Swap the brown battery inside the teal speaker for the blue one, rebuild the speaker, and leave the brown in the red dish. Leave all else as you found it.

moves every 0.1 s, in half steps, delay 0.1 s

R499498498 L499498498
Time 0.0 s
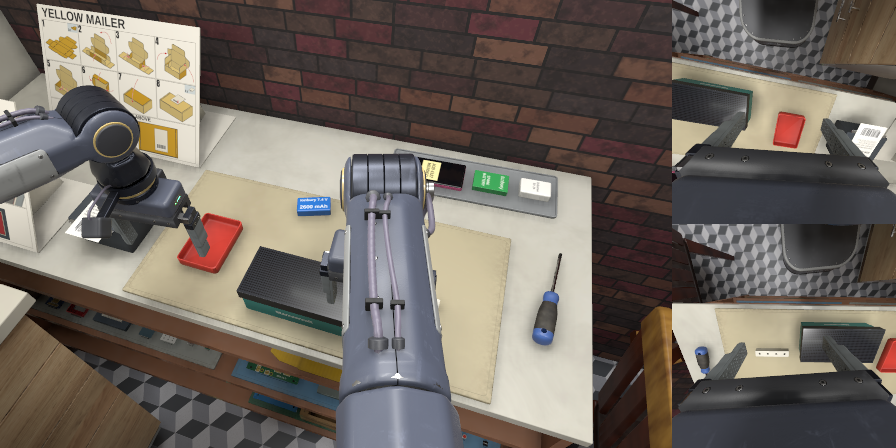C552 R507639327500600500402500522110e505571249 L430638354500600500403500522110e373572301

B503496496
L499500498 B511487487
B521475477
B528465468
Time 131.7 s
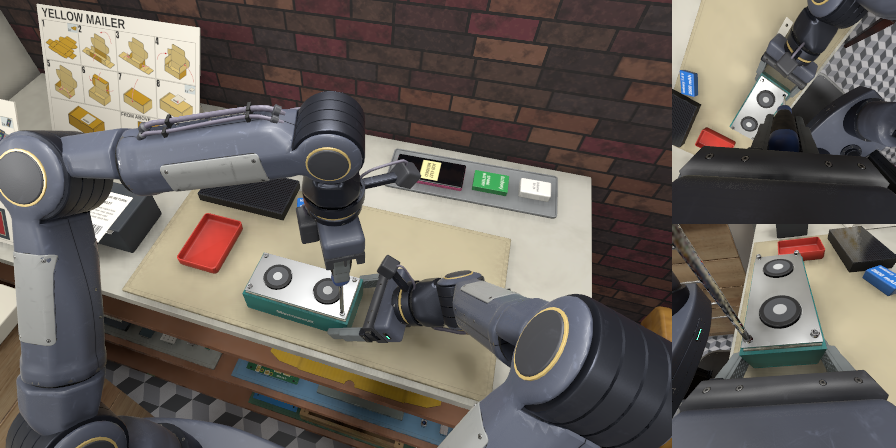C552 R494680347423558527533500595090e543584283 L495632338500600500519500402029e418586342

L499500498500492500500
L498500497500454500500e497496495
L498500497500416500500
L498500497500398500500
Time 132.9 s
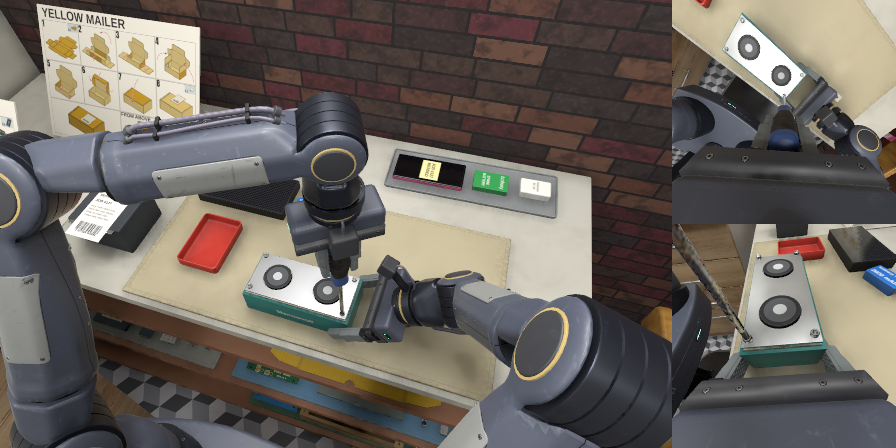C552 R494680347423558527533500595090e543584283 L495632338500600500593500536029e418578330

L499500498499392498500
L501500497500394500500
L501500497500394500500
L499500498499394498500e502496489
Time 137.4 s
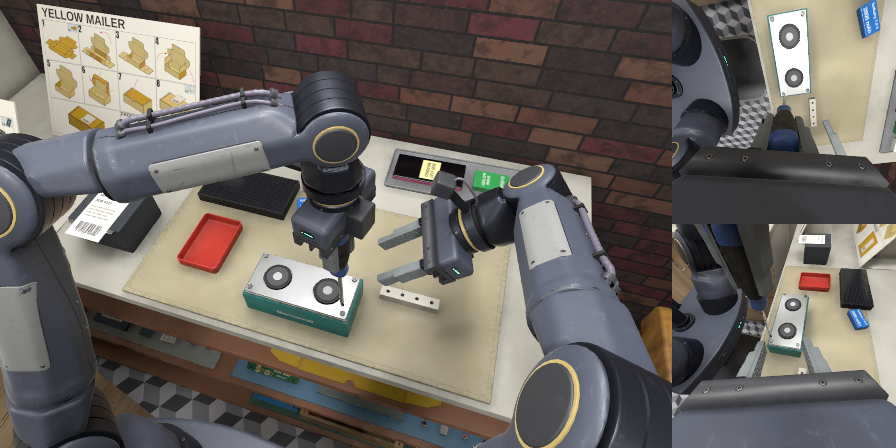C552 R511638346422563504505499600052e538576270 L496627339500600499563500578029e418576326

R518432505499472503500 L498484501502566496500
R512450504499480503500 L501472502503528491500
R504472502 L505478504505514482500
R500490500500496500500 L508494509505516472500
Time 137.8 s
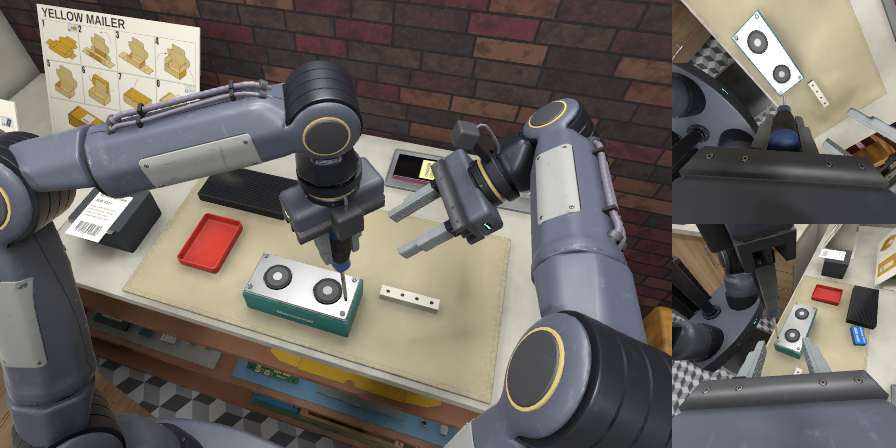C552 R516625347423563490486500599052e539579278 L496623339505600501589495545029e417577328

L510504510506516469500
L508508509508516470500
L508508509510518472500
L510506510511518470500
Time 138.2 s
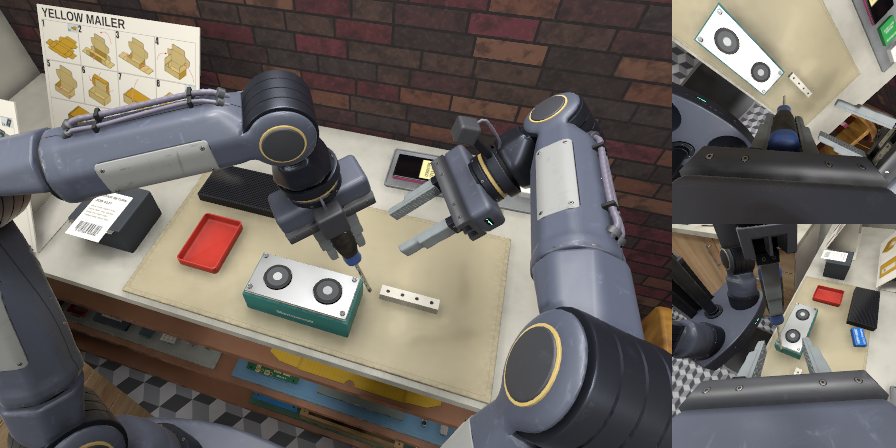C552 R516625347423563489486500599052e539580279 L499625342528596504591472532029e407575326

L510506510511516470500
L508506509511516470500
L508506509511514473500
L507504507510512476500
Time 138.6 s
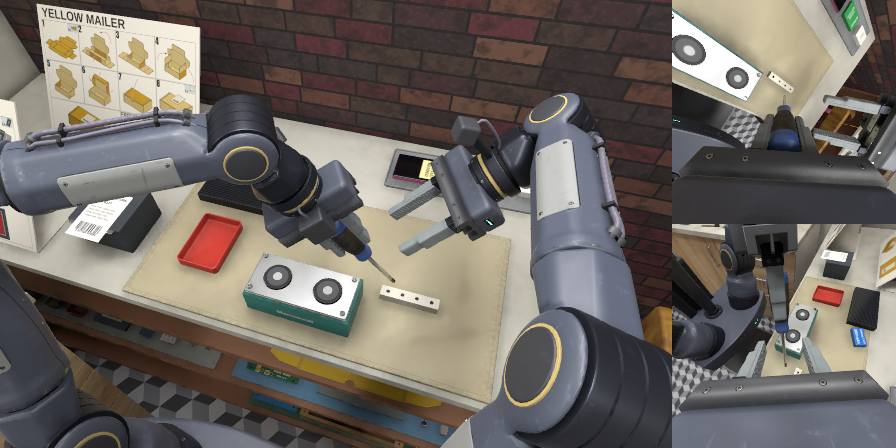C552 R516625347423562489486500599052e539580279 L501627344551586507584449516029e395574322

L502502503507508485500
hold
L499498498
hold
hold
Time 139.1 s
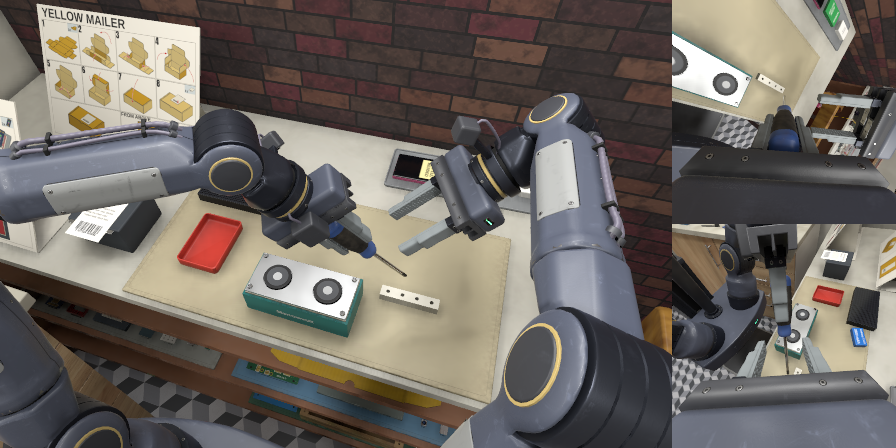C552 R516625347423562489486500599052e539580279 L502627345556582508581443512029e393574321

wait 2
R483504497
R466514497
R457524493
R457530493
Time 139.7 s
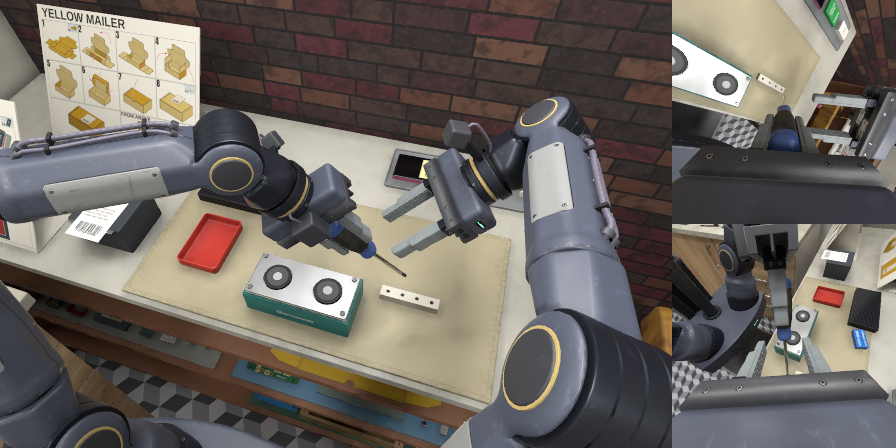C552 R511627347423562489486500599052e538579278 L502627345556582508581443512029e393574321

R461528493
R468522493
R482512495
hold
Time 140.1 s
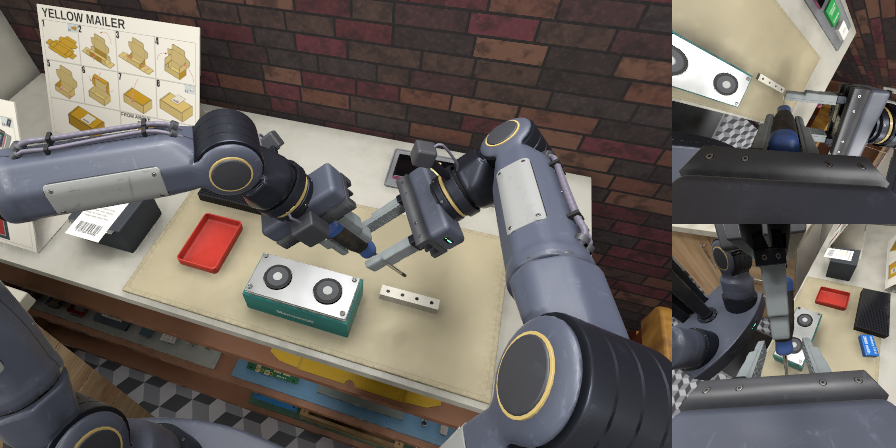C552 R504632346423562489486500599052e537578277 L502627345556582508581443512029e393574321

hold
R502498499500500500460
R499498498500500500460
R499498498500500500460
R499498498500500500460
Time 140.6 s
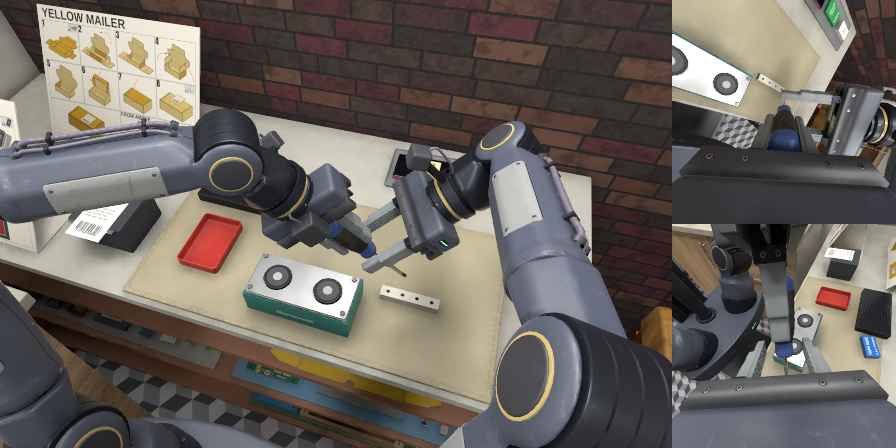C552 R503633346423562489486500599042e537578277 L502627345556582508581443512029e393574321

R499500498500500500465
R499500498
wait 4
L499498498500500500519
hold
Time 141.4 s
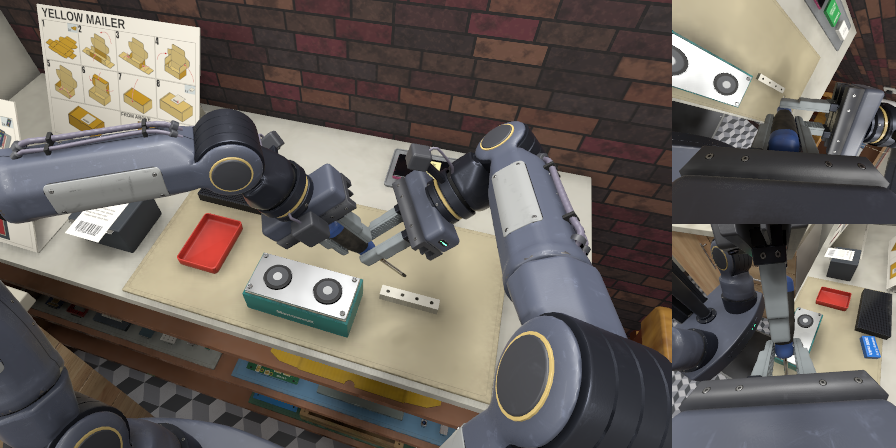C552 R503633346423562489485500599026e537578277 L502627345556582508582443512029e393574321

hold
hold
hold
hold
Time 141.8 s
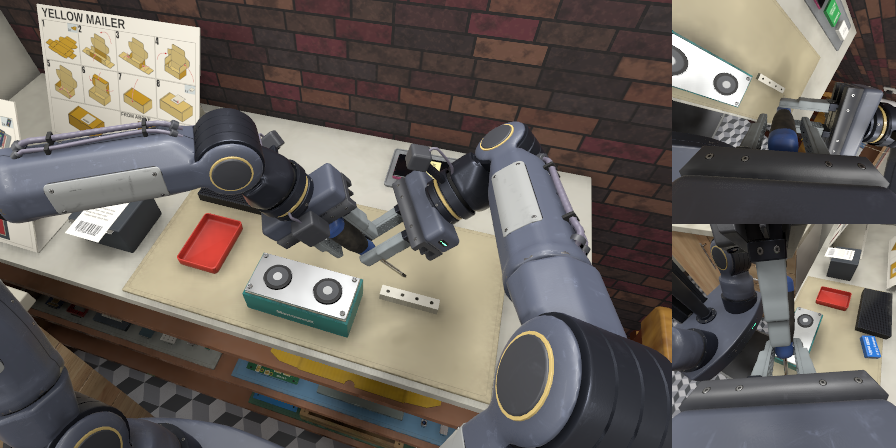C552 R503633346423562489485500599026e537578277 L502627345556582508581443512048e393574321

L492488496
L479470495
L464448493
L451430492
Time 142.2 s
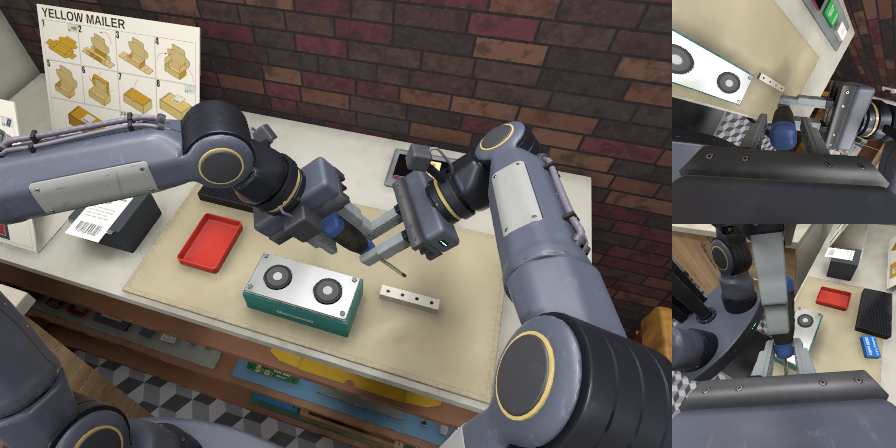C552 R503633346423562489485500599026e537578277 L498621344556582508581443512048e390573316

R513502498505498497500 L442440496497496502488
R539512500512492489500 L434474507488486508500
R560520502518486483500 L435512518484478511500
R570524503521484481500 L438534523481474515500
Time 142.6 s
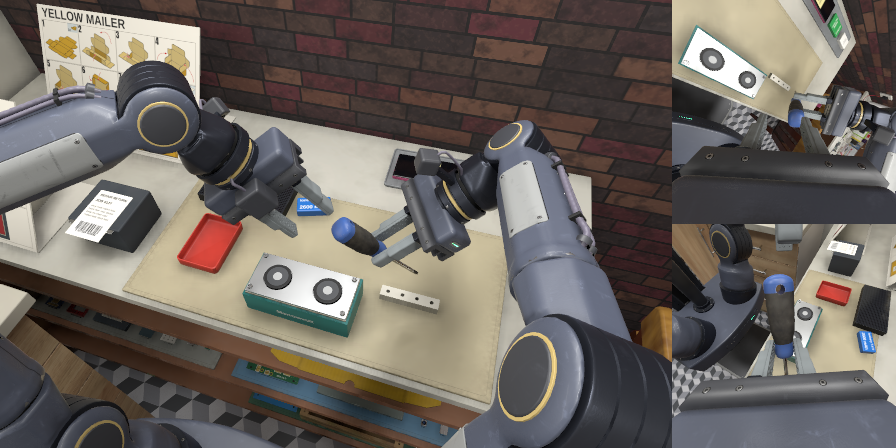C552 R511636346428568490480493598026e538578277 L484614346552585507582448523048e384572306

R577524503521482478500 L438546523482472517500
R577524503520480476500 L441546524484470516500
R576524501519478478500 L439546525484470516500
R577526503519478478500 L439548525484470519500
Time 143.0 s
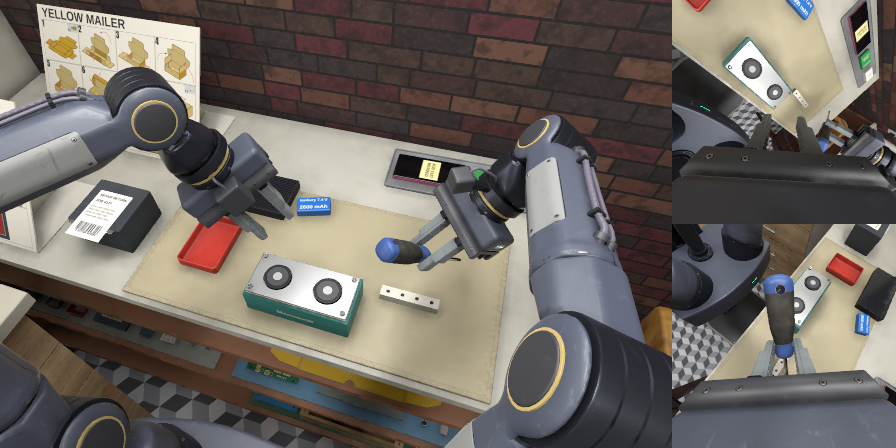C552 R526641347440579491466484592026e540579278 L473623351541591506580461545036e383571304

R578526504519478478500 L438548526485468517500
R577524503516478477500 L439546525488468518500
R579522502516478477500 L439544525488468518500
R580522503515476475500 L439546525488468518500
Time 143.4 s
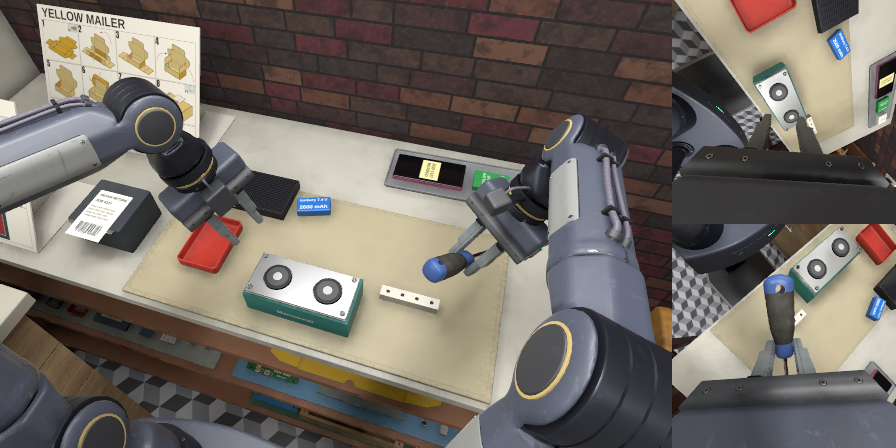C552 R543646348455589493447480583026e542581279 L459634357528596504571477567036e383572304

R579524502513476477500 L439546525491468518500
R576522501511476478500 L439544525492470517500
R577522503511476478500 L438544523494468516500
R578522504510474476500 L438546523495466518500
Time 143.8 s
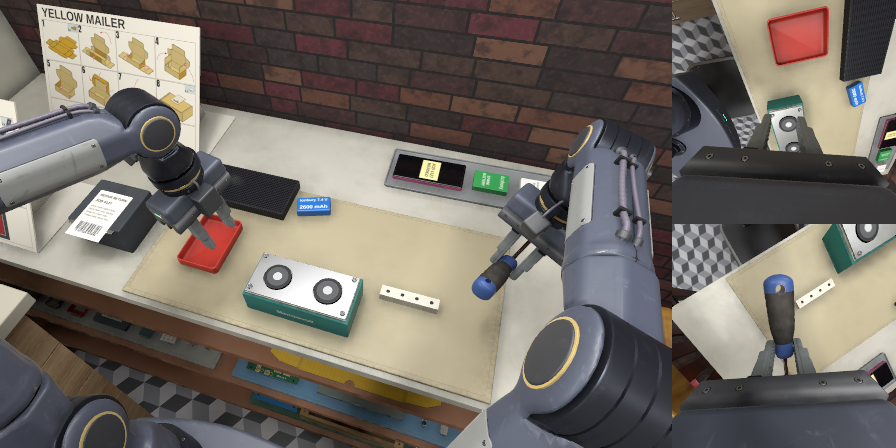C552 R563653349475597496428484567026e545584281 L444646363513599501552492585036e383572307

R580522503509474474500 L443542522495470518500
R580524503509474474500 L447538522497472517500
R572534502507476478500 L461526514498480511500
R562550501504480481500 L483512504499490506500
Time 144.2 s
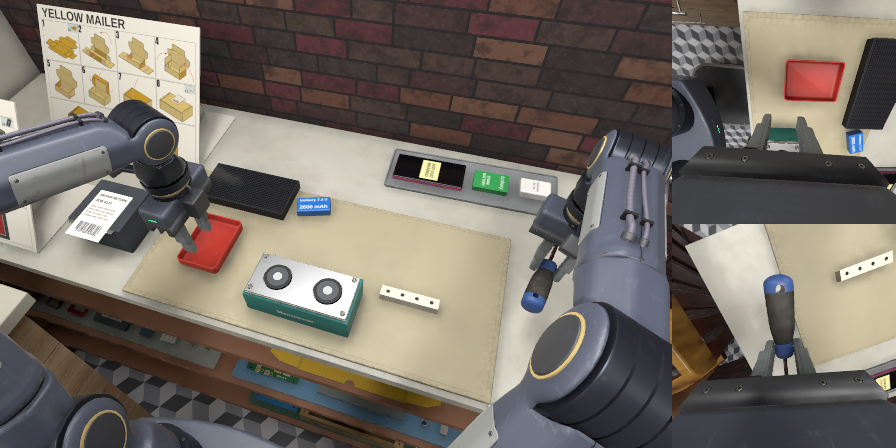C552 R581659350493600499414494551026e548587283 L433654368501600500534500594036e383573311

R543564502503486486500
R522576500502492492500
R506574498 L499498498
R499566498
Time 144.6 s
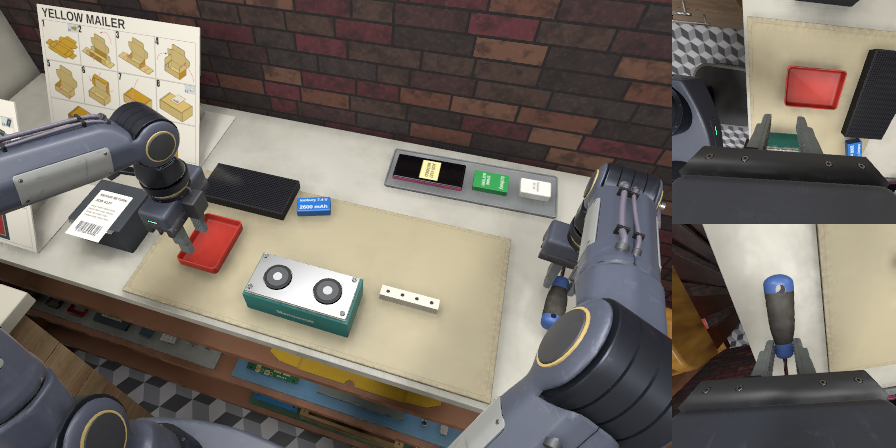C552 R587675350500600499410500544026e551591286 L433654368500600500533500594036e383573311

R499548498e515518507
R499536498
R496522498500500500529
hold
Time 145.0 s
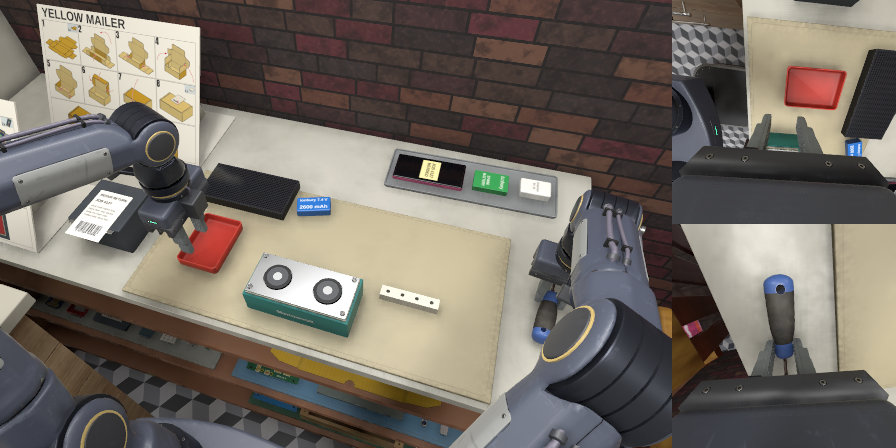C552 R587683350500600500410500544026e553593287 L433654368500600500533500594036e383573311

hold
hold
hold
hold
